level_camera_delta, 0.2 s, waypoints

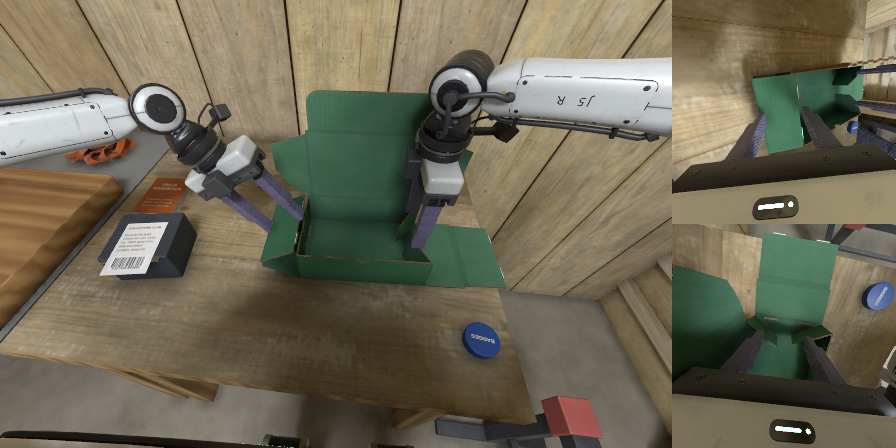R 152 398 341, 1 100 1, -7 2 -100, 76. L -105 401 356, 53 85 0, 84 -53 -6, 68. Base. Camera 481, 0 76 65, 100 0 0

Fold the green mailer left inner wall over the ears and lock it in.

R498513498498499501499 L522506496508496507486 B500500500
